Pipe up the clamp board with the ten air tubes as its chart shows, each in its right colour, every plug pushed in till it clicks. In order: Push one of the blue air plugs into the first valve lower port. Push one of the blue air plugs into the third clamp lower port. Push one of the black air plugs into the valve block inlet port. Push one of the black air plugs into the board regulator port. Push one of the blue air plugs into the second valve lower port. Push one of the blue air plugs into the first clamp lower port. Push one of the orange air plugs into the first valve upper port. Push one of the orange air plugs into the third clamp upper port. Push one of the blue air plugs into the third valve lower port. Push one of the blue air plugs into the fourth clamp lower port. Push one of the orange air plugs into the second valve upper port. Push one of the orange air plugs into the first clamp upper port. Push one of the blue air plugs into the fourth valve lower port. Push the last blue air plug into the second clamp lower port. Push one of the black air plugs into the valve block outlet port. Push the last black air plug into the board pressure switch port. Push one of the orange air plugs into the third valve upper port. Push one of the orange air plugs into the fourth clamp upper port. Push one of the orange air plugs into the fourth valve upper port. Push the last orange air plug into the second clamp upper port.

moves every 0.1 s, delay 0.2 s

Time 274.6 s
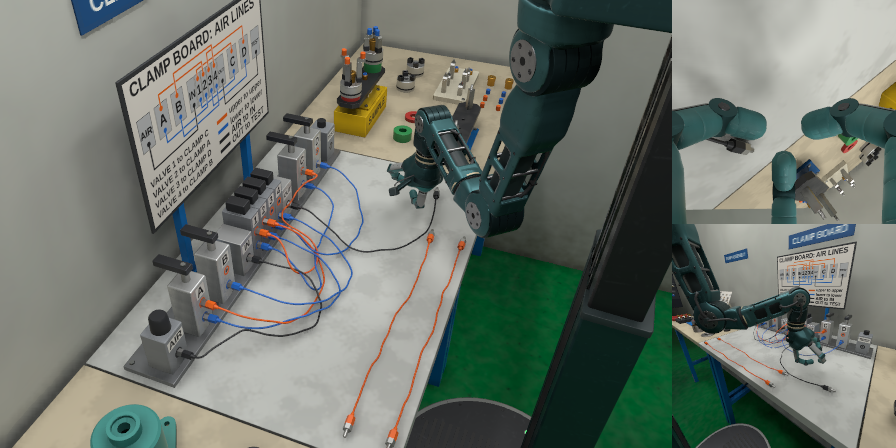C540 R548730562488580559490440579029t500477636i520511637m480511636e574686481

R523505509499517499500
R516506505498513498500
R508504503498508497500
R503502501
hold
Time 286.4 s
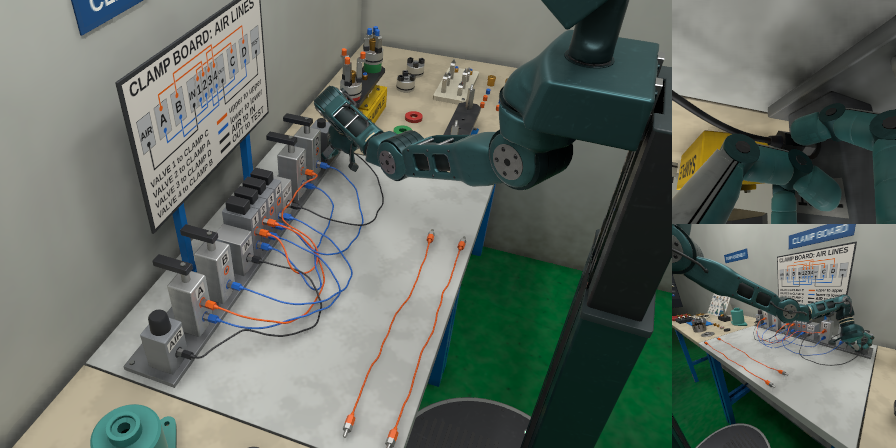C540 R502736610481579558409464519023t500527603i513507636m485508636e536685527

hold
hold
R502501499t500501500
R500501499i494496496m506496496
Rt500499500
R500501499t500499501
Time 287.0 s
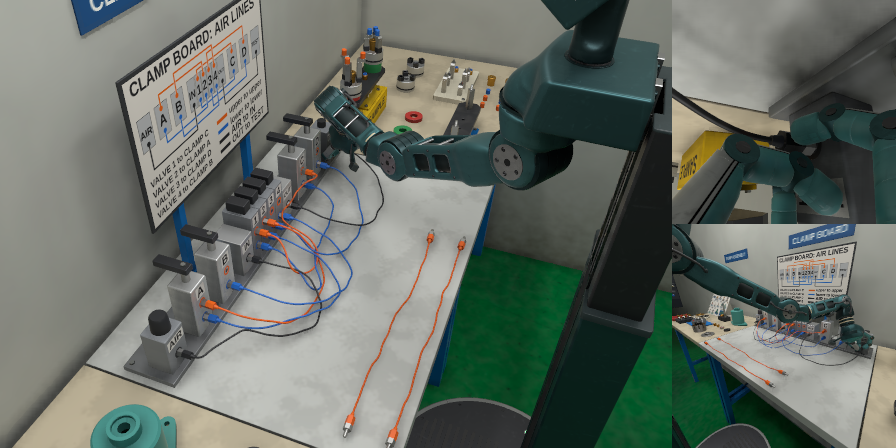C540 R503736610482580558409465520023t500527602i513507636m485508636e536685527

R501501499
R503501498t500499500
R505501497
R508502497
R511502496
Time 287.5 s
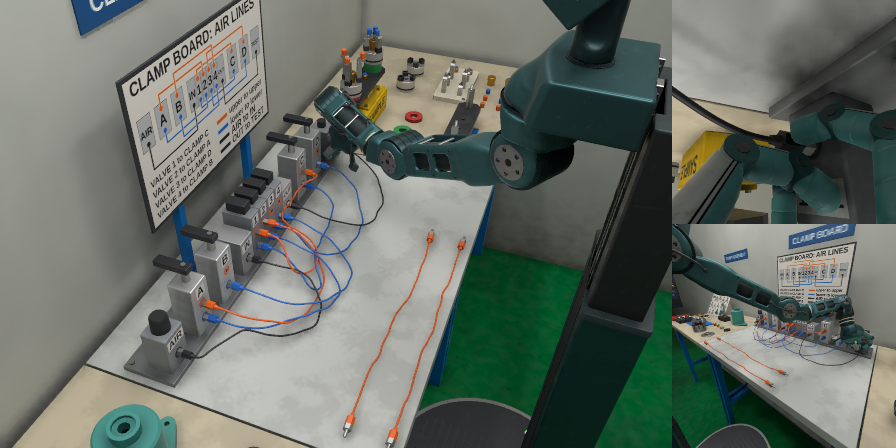C540 R503736610482579558409465520023t500527603i513507636m485509636e536685527

R511502495
R508502497
hold
Rt500501500
Rt500501499
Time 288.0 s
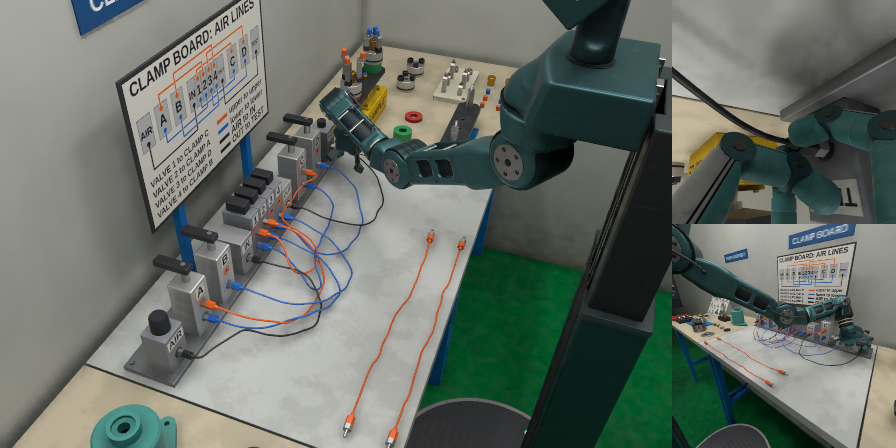C540 R506737609482580558408465520017t500526602i509505634m488507634e538690525

R499500500t500502499
R497500501t500501500
R494500502t500501501
R490500503
R487499504t500501502
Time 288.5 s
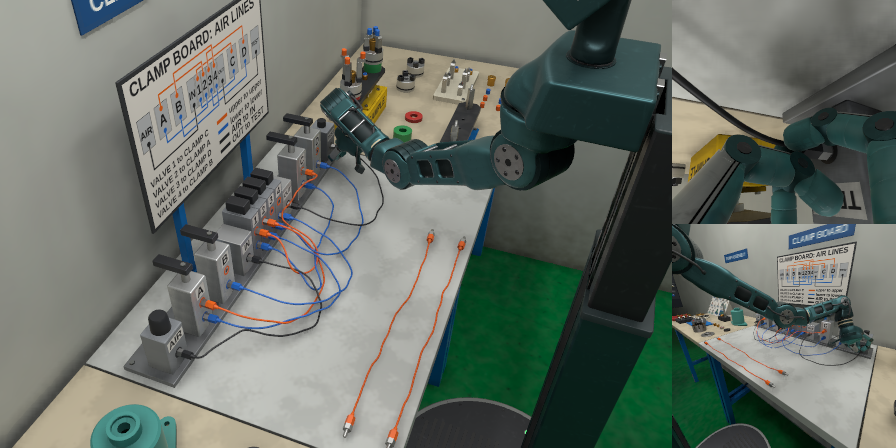C540 R506737609482580558408465520016t500528602i508505633m489506634e538690525

R485499505
R485500504
R485500503t500501502
hold
R485500502t500500499
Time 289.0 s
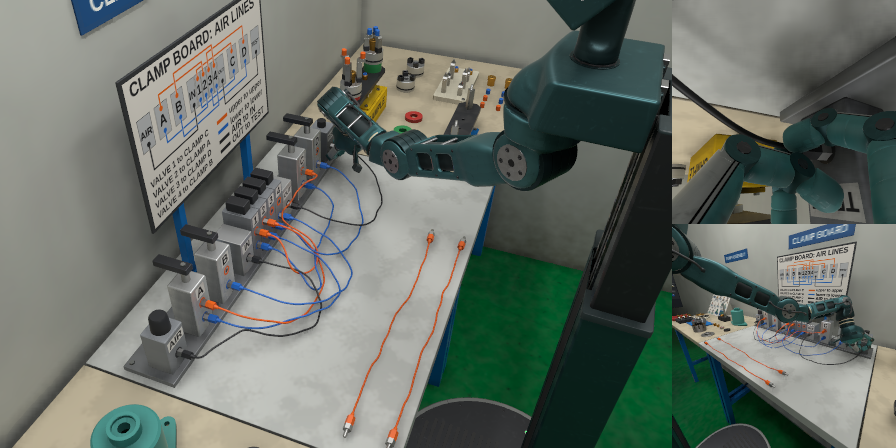C540 R505737610483580558409465521016t500529604i508504631m490506632e536685527

Rt500499498
R486500502
R492500500
R498500497
R498500497
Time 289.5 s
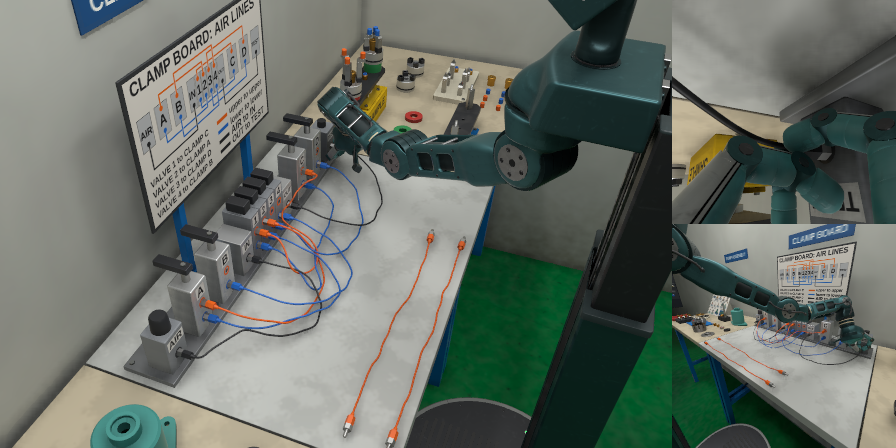C540 R505737610483580558409465521016t500529603i508504631m490506632e536685527

R498500498t500500501
Rt500501502
R498500500t500501503
Rt500490514i501501504m502499503
R499498498t500463529i507504505m497502504
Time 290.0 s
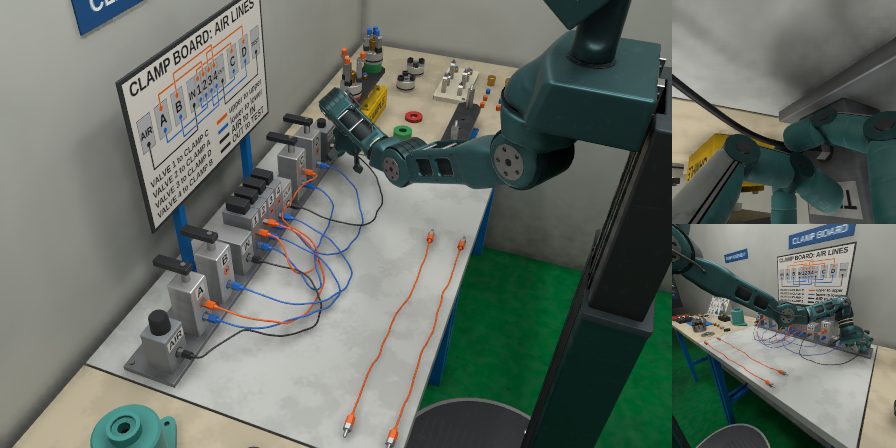C540 R505737609482580558409465520017t500529604i508505633m489506634e537689525

R499495496501500500500t500453528i513508505m491505504
R501489491502500501500t500463517i514508503m489507502
R504482486503500502500t500476506i507504500m491505500
R505478483504500502500t500485502i501501499m497502499
R505478484504500502500t500495501m501500499
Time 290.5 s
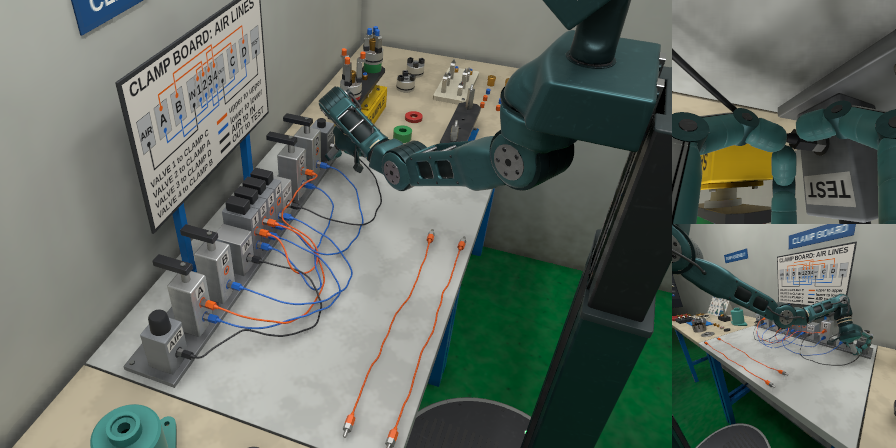C540 R505734607481579559409464519020t500487635i518511638m483510638e538692524

R503486490502500502500t500501500
hold
hold
hold
R500499500
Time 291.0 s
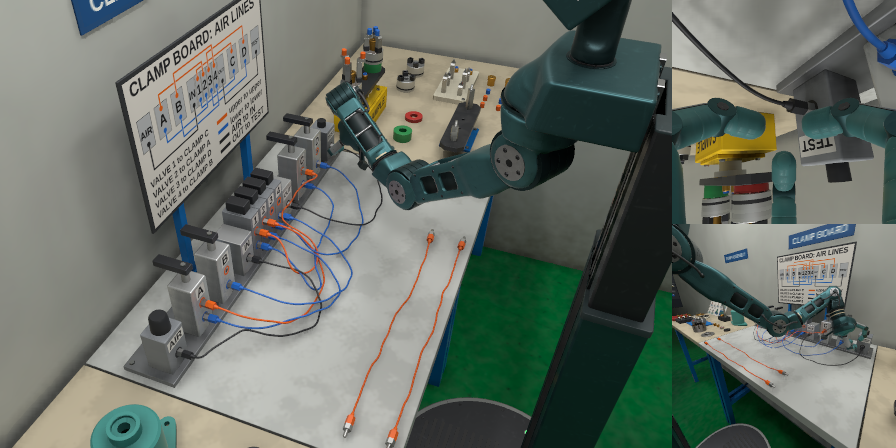C540 R507726601479575562410460518029t500477637i520511637m480511637e540699519

R500497499
R500492499e500493500
R500487500e500486500
R500482500e500481500
R500479500e500479500
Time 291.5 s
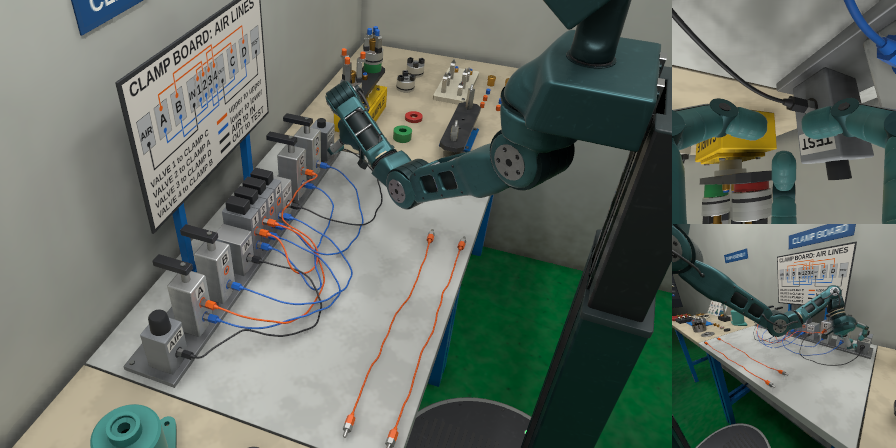C540 R507724601479575562410460518029t500478636i520511637m480511637e540698519

R500474500e499477501
R500474500e499477501
R500477500e500479500
R500479500e500479500
R500479500e500479500
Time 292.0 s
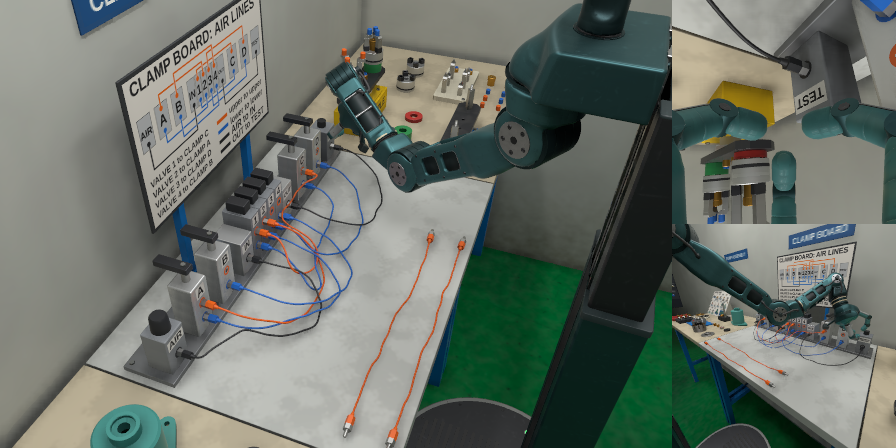C540 R507712601479575562410460518029t500478636i520511637m480511637e540686519

R500480500e500479499
R500480500e500479499
R500479500e500479500
R500480500e500480500
R500481500e500480500
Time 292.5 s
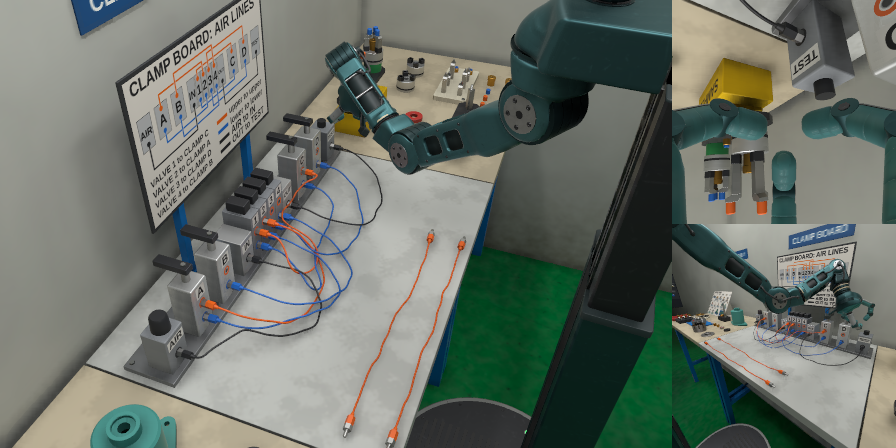C540 R507701601479575562410460518029t500478636i520511637m480511637e540675519

R500480499e500480499
R500478499e500479500
R500478500e500479500
R500479500e500479500
R500480500e500479500
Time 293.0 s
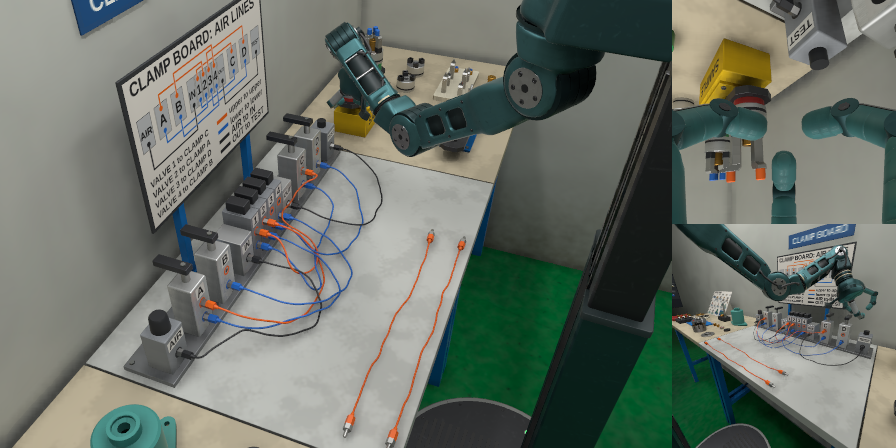C540 R507690601479575562410460518029t500478636i520511637m480511637e540664519

R500480500e500479500
R500479500e500479500
R500479500e500479500
R500480500e500480500
R500484500e501481499
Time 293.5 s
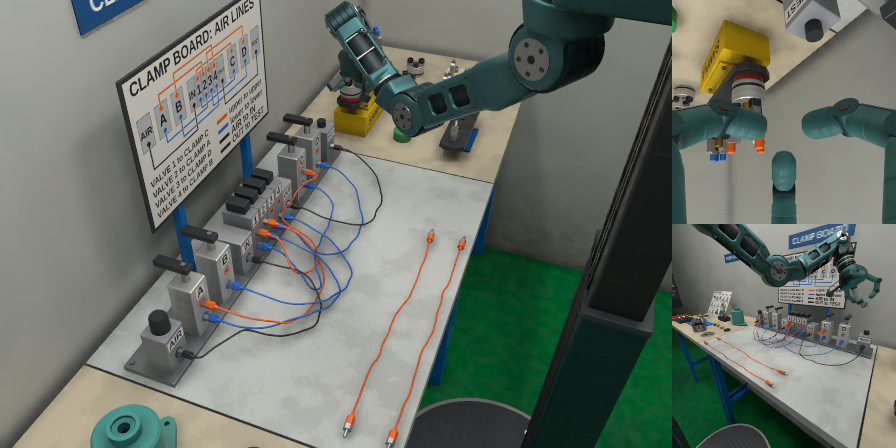C540 R507679601479575562410460518029t500478636i520511637m480511637e540653519

R500489500e501485498
hold
hold
hold
hold
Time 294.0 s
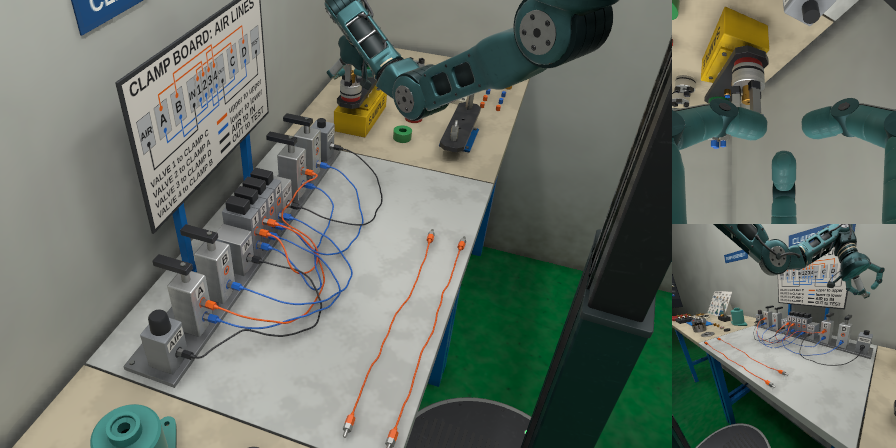C540 R507672601479575562410460518029t500478636i520511637m480511637e540644519

hold
R500504494501495502500
R500511487501490503500
R502517475499486503500
R503517463498483502500
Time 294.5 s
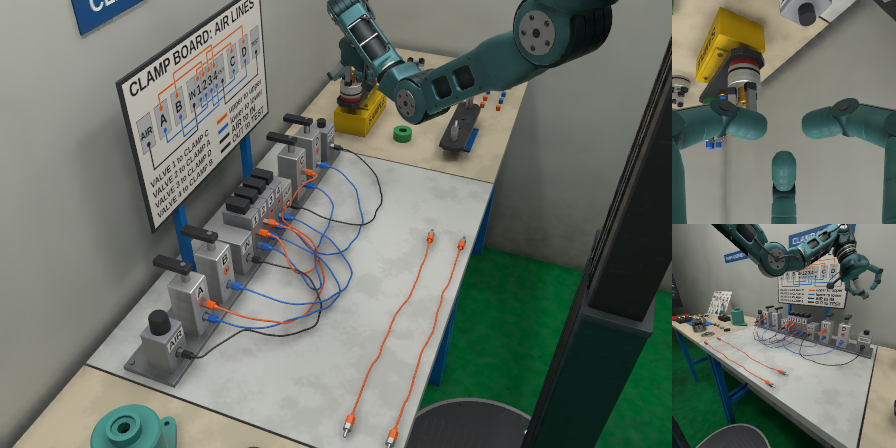C540 R507674600474574562410458513029t500478636i520511637m480511637e541646518

R504518454497482501500
R504518449497483500500
R504519447497484500500
R504518447497485499500
R504517447497486499500
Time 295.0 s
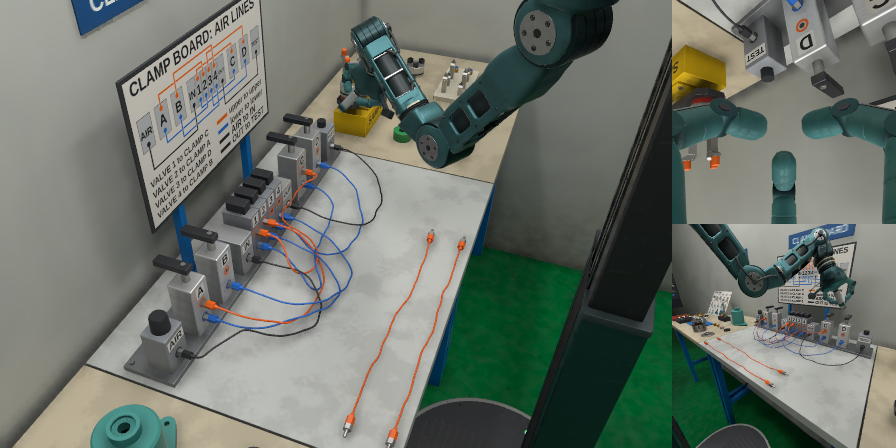C540 R508683578456576548411456488029t500478636i520511637m480511637e551661503

R504517447497488499500
R504517447496488499500
R504517446496488499500
R504516447497488499500
R504516447497488499500
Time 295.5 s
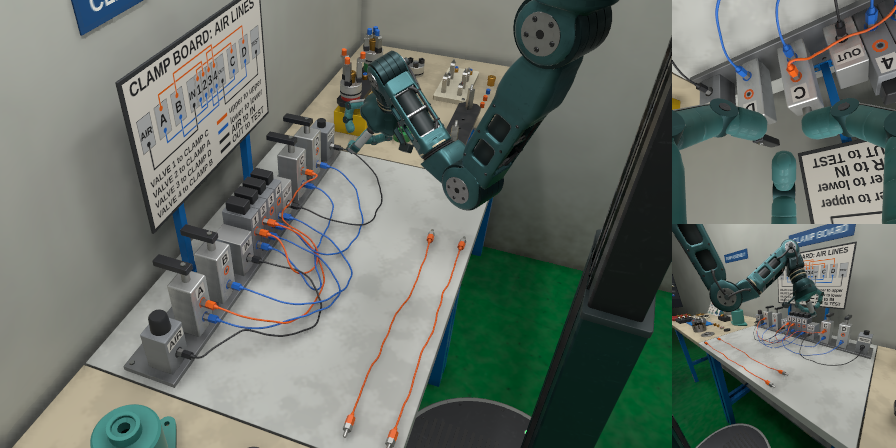C540 R510692549448579532415457469029t500478636i520511637m480511637e563672485

R505516447496489499500
R505516447496489499500
R504515447497489499500
R504515447497489498500
R505515447496490498500
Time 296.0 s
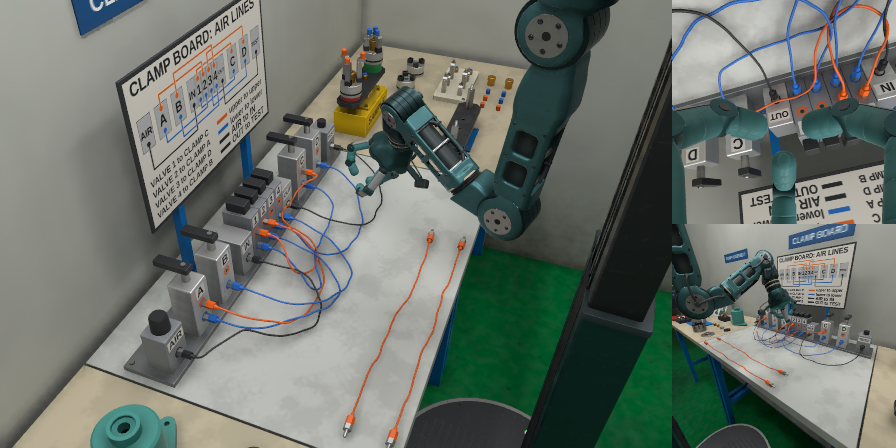C540 R512701520445582517422456455029t500478636i520511637m480511637e576675468

R505515447496490498500
R504515446496489499500
R504515446496489499500
R504515446495489498500
R504516446495489498500
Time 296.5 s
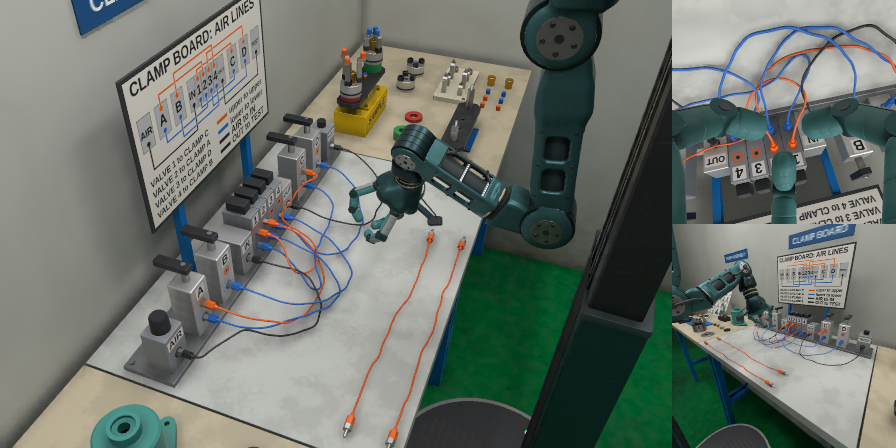C540 R515709491446584502430456443029t500478636i520511637m480511637e592674461

R504515447495489498500
R504515447495489498500
R504515446495489498500
R505515446495489498500
R505515445495489498500
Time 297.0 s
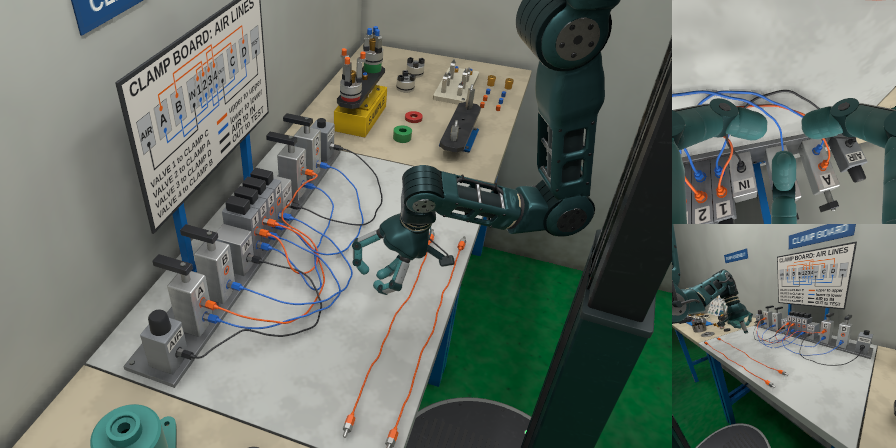C540 R517717462450585486441454434029t500478636i520511637m480511637e600673468

R504515445495489498500
R503514445495488498500
R504514446495487497500
R504514445494487496500
R504514444493486496500
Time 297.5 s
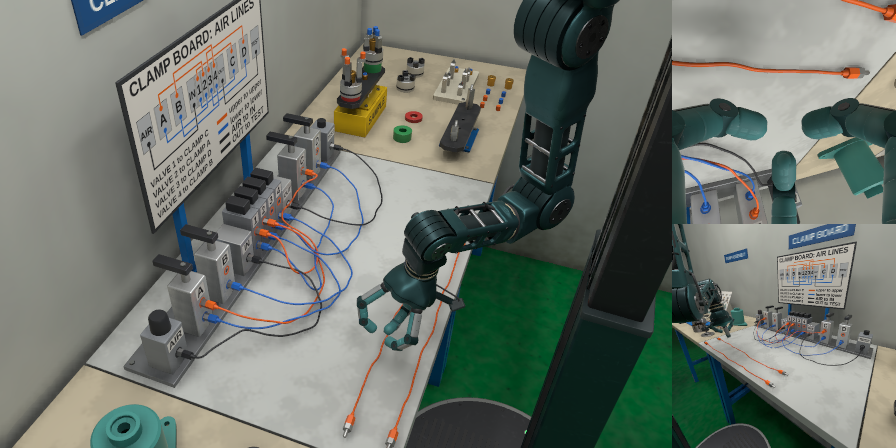C540 R520724433457585470453451427029t500478636i520511637m480511637e592674474

R504514446493485496500
R505513450492485496500
R505510461493488495500
R504507473494493495500
R502503486496497497500
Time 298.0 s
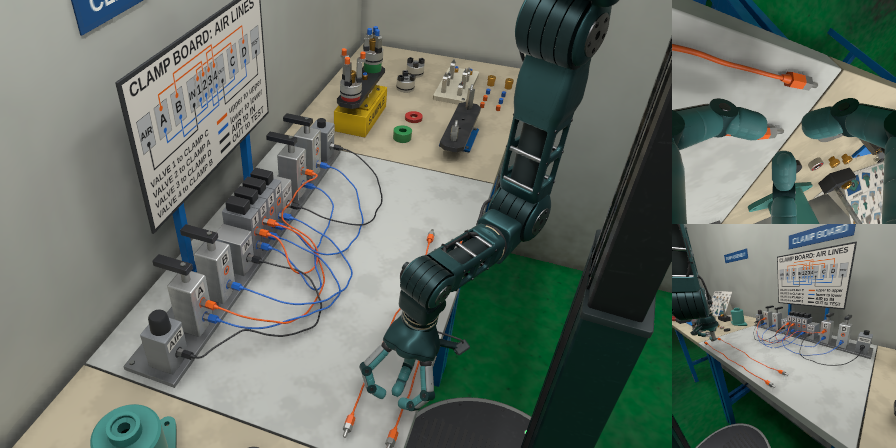C540 R524732405473583451469445423029t500478636i520511637m480511637e581675467

hold
hold
hold
Rt500507507
Rt500508506
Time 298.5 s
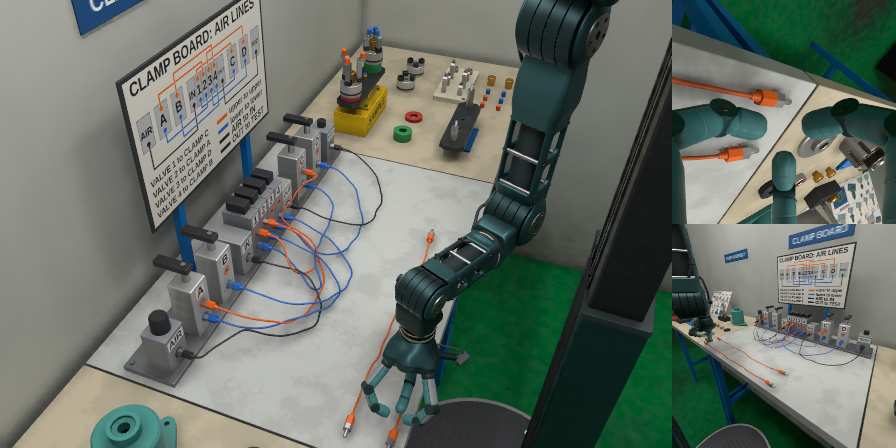C540 R525733400478582447470443424029t500478636i520511637m480511637e578675464

Rt500515497
Rt500519490
Rt500519489
Rt500517488
Rt500516486
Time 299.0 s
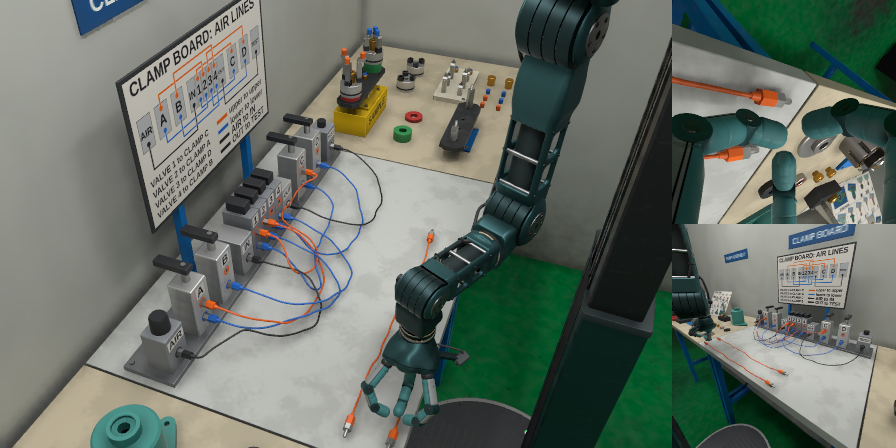C540 R525733400478582447470443424016t500497635i520511637m480511637e578675464

Rt500515486
Rt500513487
Rt500512488
Rt500510489
hold
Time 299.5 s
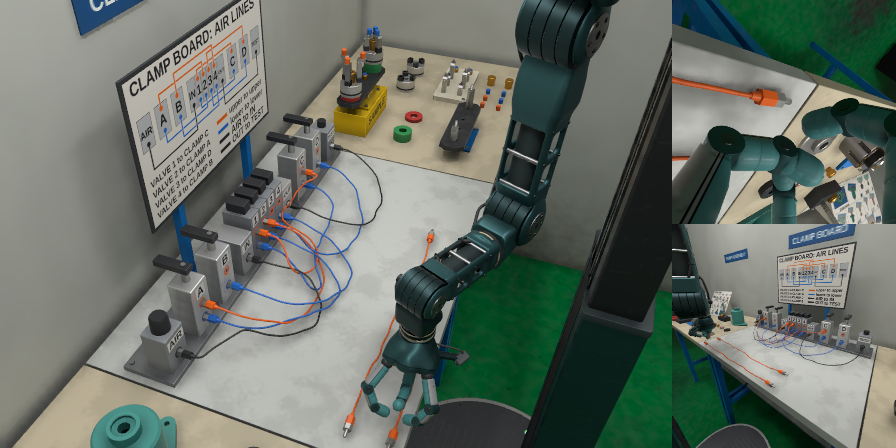C540 R525733400478582447470443424028t500521615i520511637m480511637e578675464

R500503500
R499517500t500502499
R499531500500501499500
R500530500
R500521500
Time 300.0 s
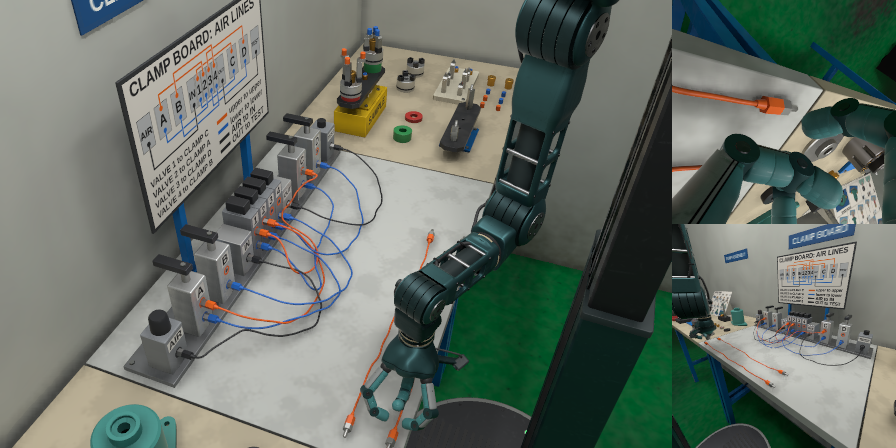C540 R525738400479582447470443424033t500529606i520511637m480511637e578675464

R500512500
R500506500
hold
hold
R500500500
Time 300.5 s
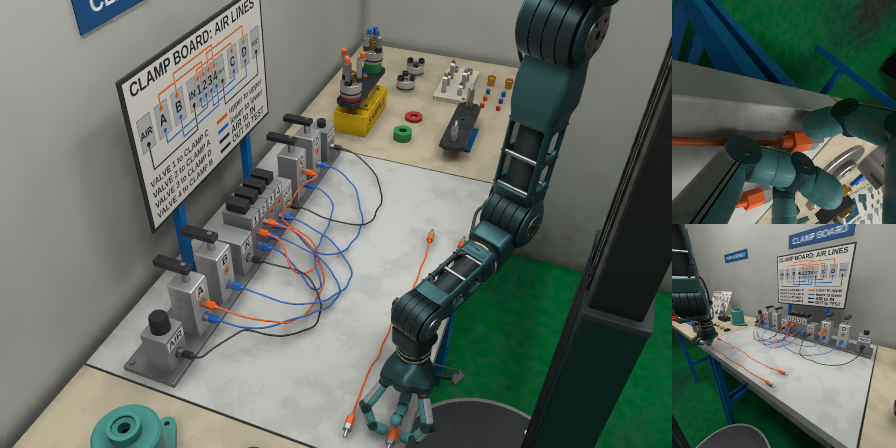C540 R525746400479582447469443424034t500530606i520511637m480511637e577675463

hold
Ri494496502m506496502
hold
Ri489493492m511494492
R501502501500500500500i489494492m510494492
Ri492495493
hold
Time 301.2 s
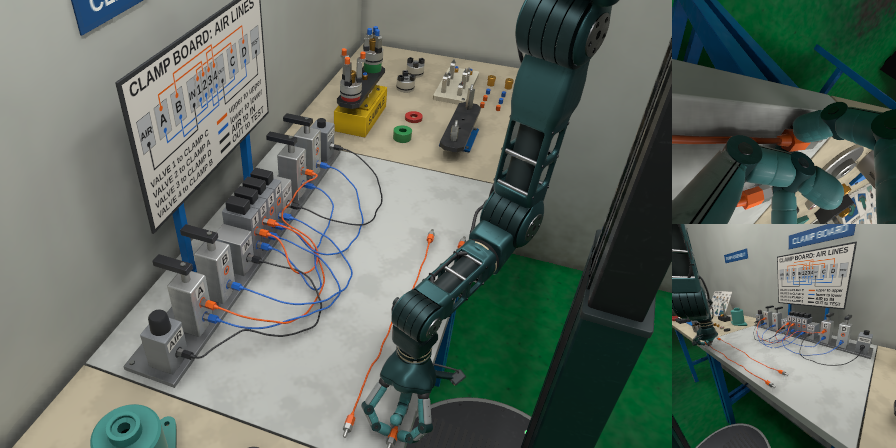C540 R525746400479582447469443424025t500530606i514508636m486508636e577675463

hold
Rt500499498i493496496
Rt500499497
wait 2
R498493504500502501500
R496486509500505502500
R493483519499511501500
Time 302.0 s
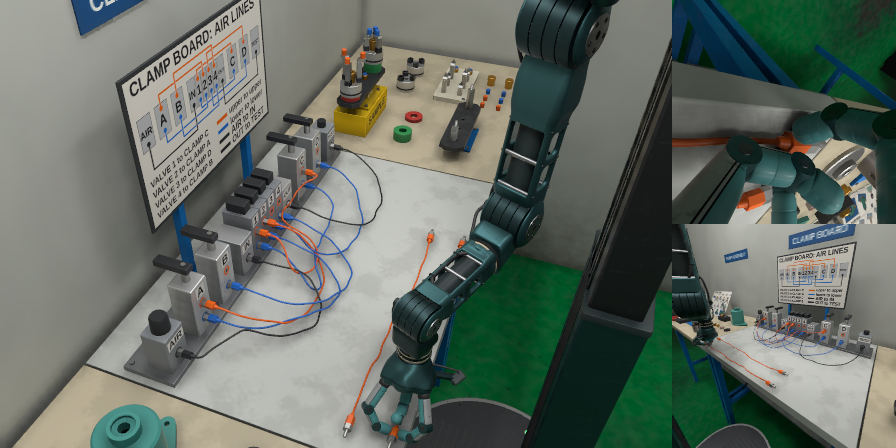C540 R525747400479582447469443424024t500529603i514508636m486508636e577675463

R489484529498516500500
R486485540497518499500
R483486545497519499500
R482488548497518499500
R482489549497517499500
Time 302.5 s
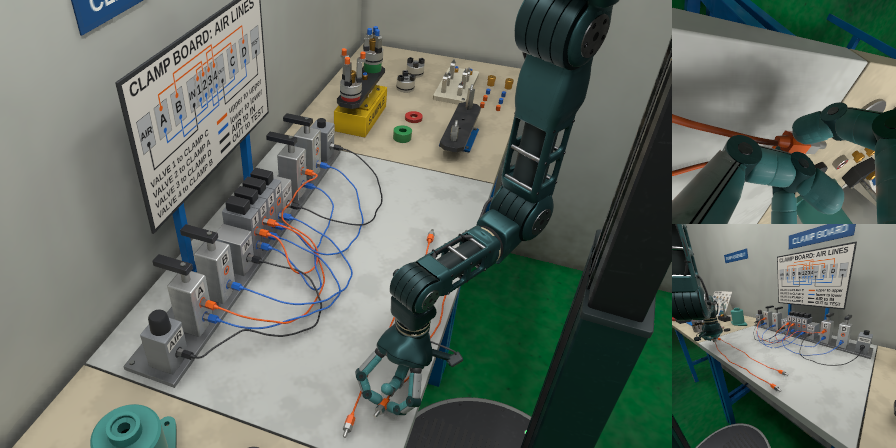C540 R520739412467581451454441434024t500529603i514508636m486508636e583675468

R482490550497516500500
R481491550497516500500
R481492550498515499500
R480492550498514499500
R480492551497514498500
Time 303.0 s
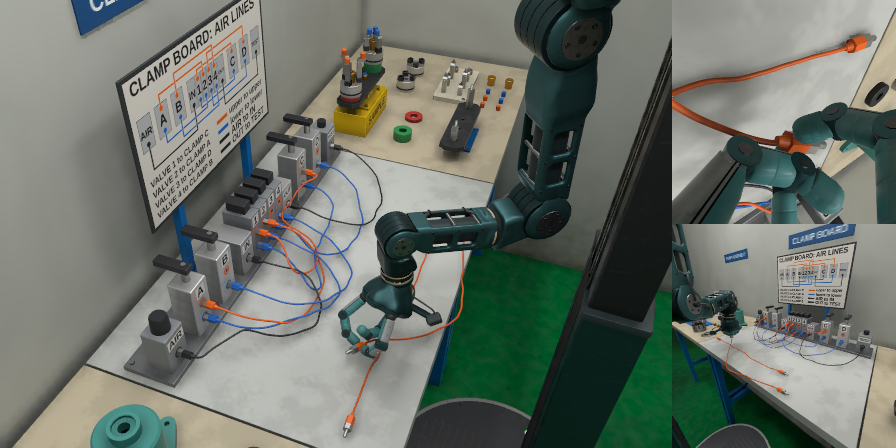C540 R510733438455578458435438455024t500529603i514508636m486508636e590675468

R480492551497515498500
R480493551498515499500
R479493551498514499500
R479493551497514498500
R480493550497515498500
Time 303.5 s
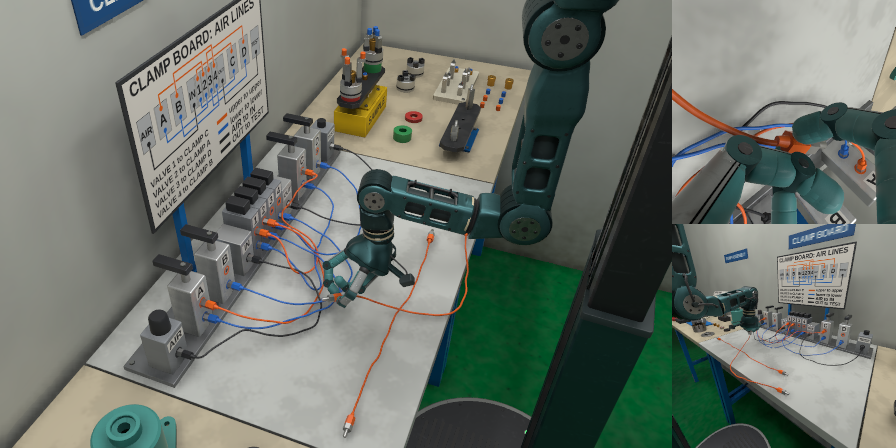C540 R500728465447578466425438477024t500529603i514508636m486508636e581675465

R480494550497515498500
R480495550496515497500
R480495550496516497500
R479495550496517496500
R479495548496517496500
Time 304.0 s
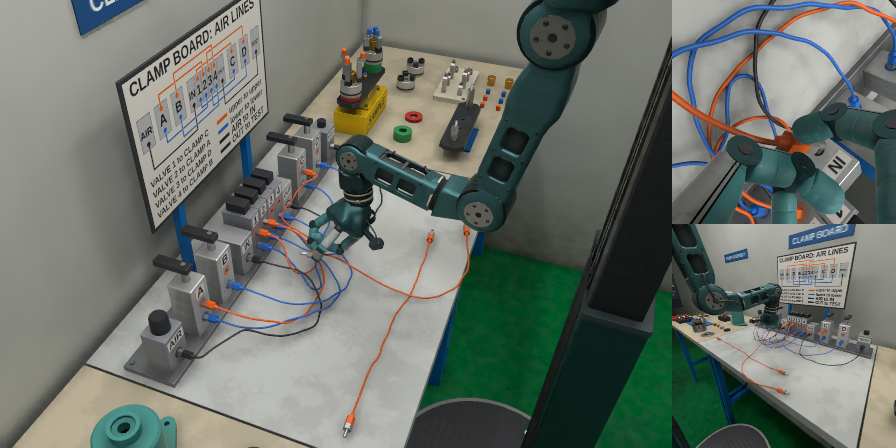C540 R489725492442578475420440502024t500529603i514508636m486508636e565674474

R481496545496517495500
R483499537495517494500
R485500530495516493500
R488502520496513493500
R492504510497509494500
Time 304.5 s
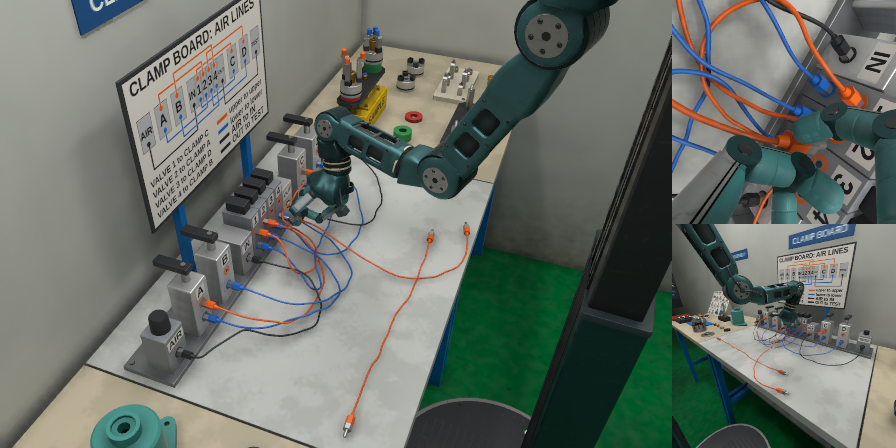C540 R479724517443581486420449532024t500529603i514508636m486508636e550666489

R495506503498505495500
R497505500499501496500
R498503499
hold
hold
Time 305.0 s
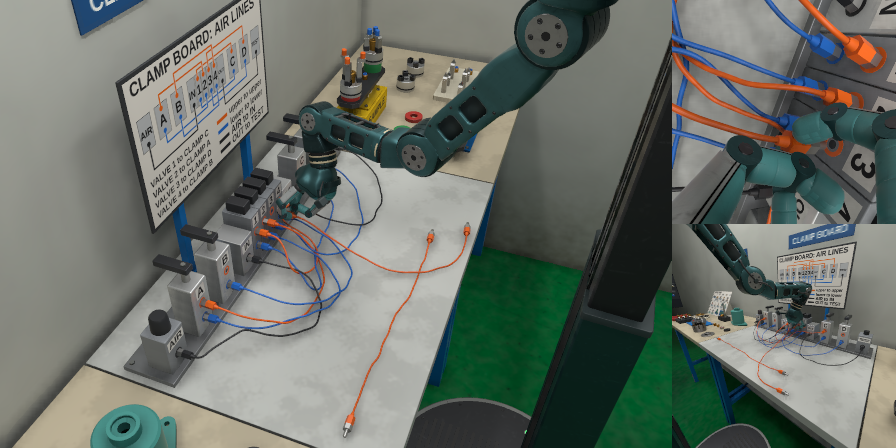C540 R475726523450586490421459546024t500529603i514508636m486508636e541660496

hold
R499499501500500499500
R496499502
R494499503
R493500503500499500500
R493500503
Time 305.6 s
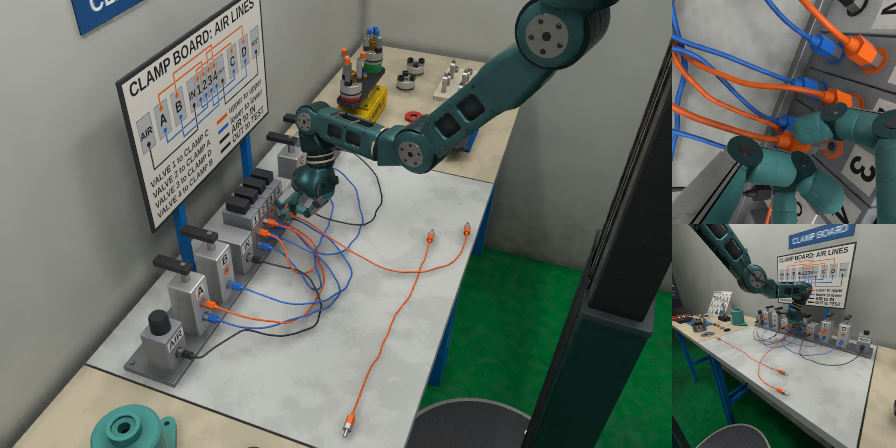C540 R474726523451586490420460545024t500529603i514508636m486508636e540659497

R493500503
R492500503
R491499504
R489498505
R488498505
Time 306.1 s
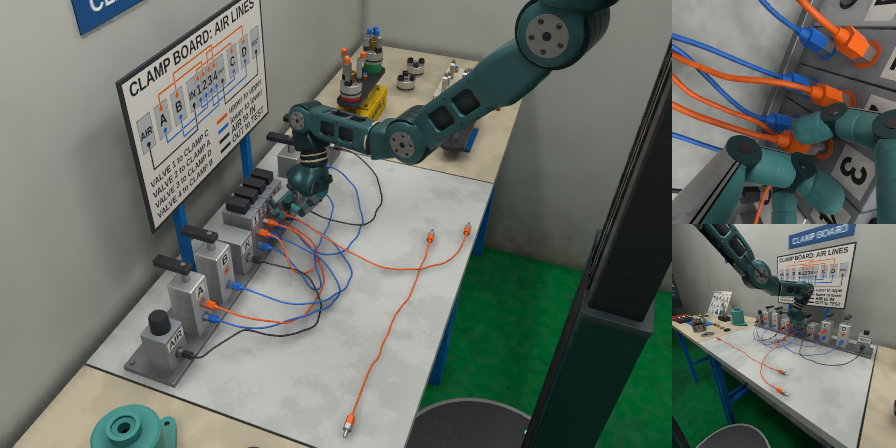C540 R471726524451587489420461545024t500529603i514508636m486508635e536655499

R487498505
R487498505
R490498504
hold
R496498503
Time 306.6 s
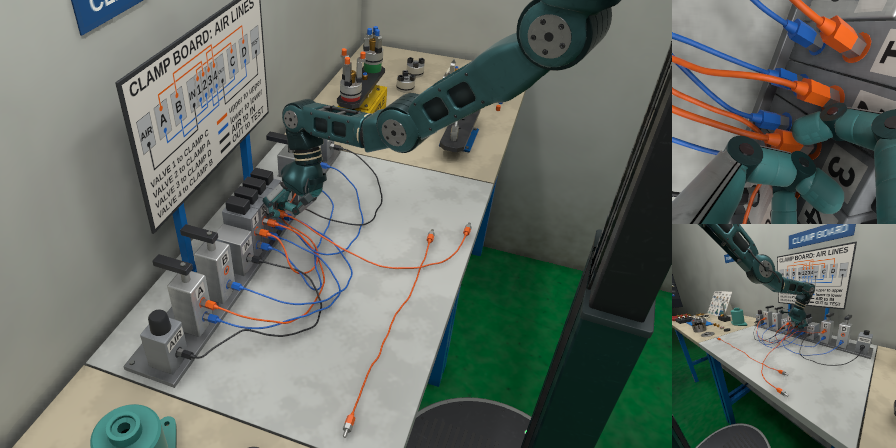C540 R468727525452587488419461545024t500529603i514508635m486508635e531651502

R500498501
R503499499t500500501
R505499498
Rt500500502
hold
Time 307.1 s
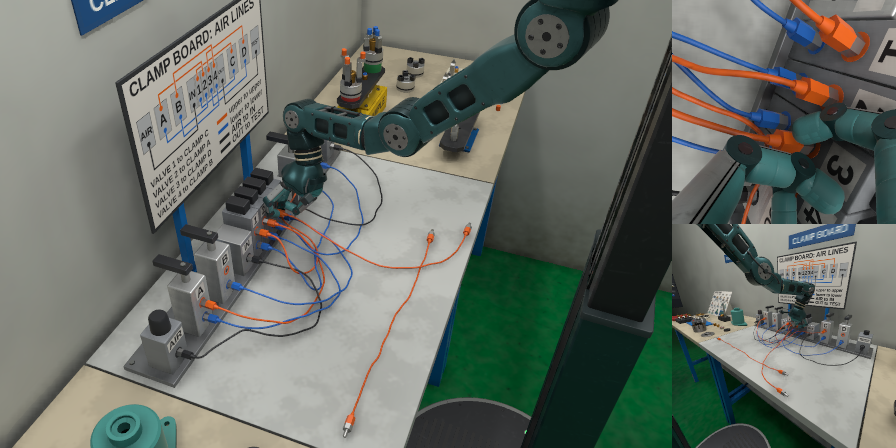C540 R468726525451586489420460545024t500529603i514508636m486508636e533653501

hold
hold
R501500499t500499500
R500500500i496498498m505497497
Ri496498497
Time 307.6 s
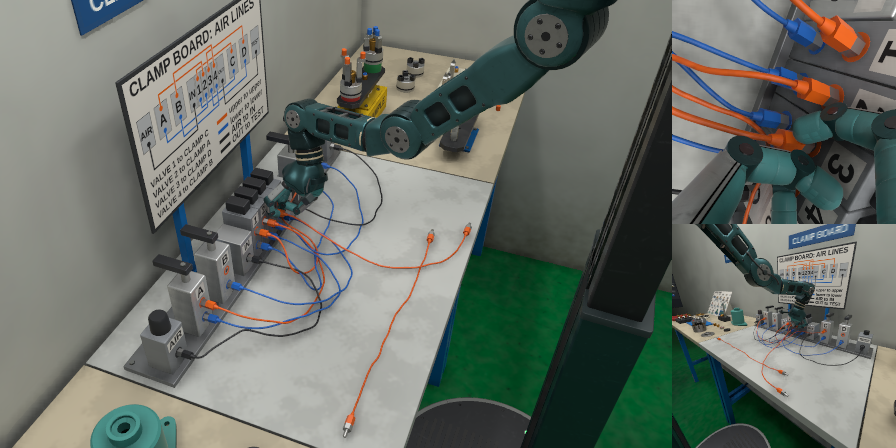C540 R468726525451586489420460545024t500529605i514508636m486508636e534654500

hold
R501500499
R503500498
R506501497
R509501495
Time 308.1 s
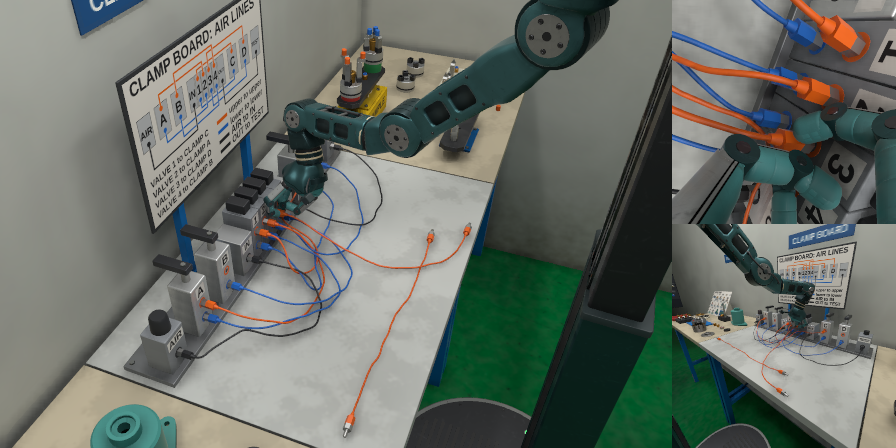C540 R468726525451586489420460545023t500528605i514508637m486508636e534653501

R511501495
R511501495
R508501496
hold
Rt500499501
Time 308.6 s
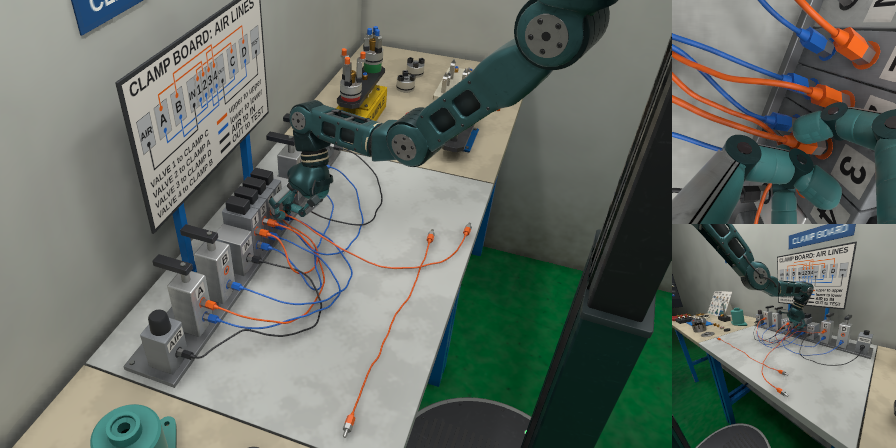C540 R472726524451586489420460545023t500528605i514508636m486508636e537657498

Rt500499500
hold
Rt500500499
R500500500t500502499
R498500501t500502500
R495500502t500502501
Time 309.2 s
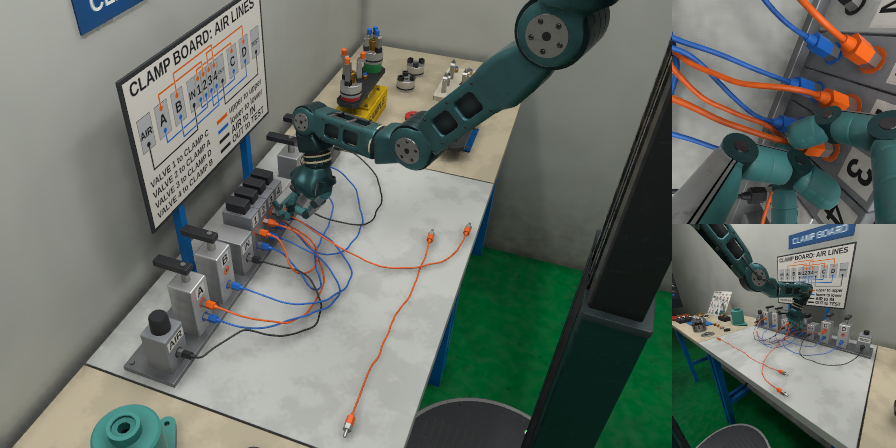C540 R473727523451586489420460545017t500527605i510506634m491505633e538658497

R491500503
R487499505t500500498m499500501
R484499506
R484499506
R486499505
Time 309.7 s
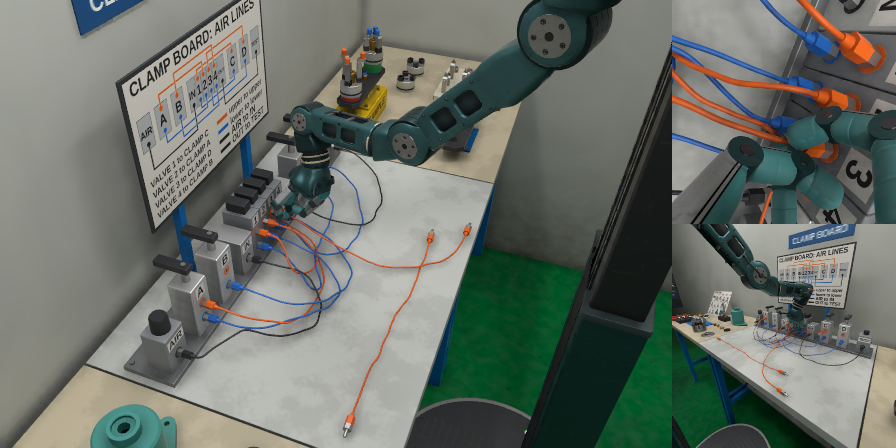C540 R472727523451587489420461545017t500529605i510506633m492505632e536656499

hold
Rt500500501
Rt500500502
hold
R492498503t500500502
